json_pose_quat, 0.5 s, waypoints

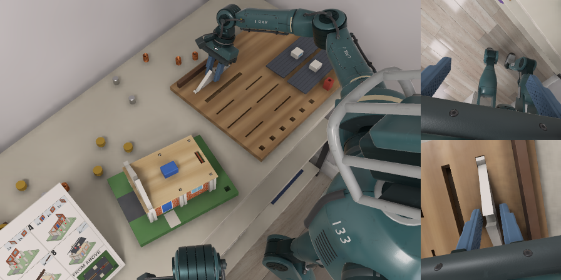R 458 -554 36, 18 29 -94, 83 -55 -1, 26. L 349 187 261, 0 0 -100, 0 -100 0, 110. Base. Camera 295 368 1114, 10 -53 -84, -98 -18 0
{"right": {"position": [0.458, -0.554, 0.036], "rotation": [0.084, -0.868, -0.466, -0.150], "gripper": 0.026}, "left": {"position": [0.349, 0.187, 0.261], "rotation": [0.000, -1.000, 0.000, 0.000], "gripper": 0.110}, "base": [0.000, 0.000, 0.000]}

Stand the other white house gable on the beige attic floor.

{"right": {"gripper": 0.000}}
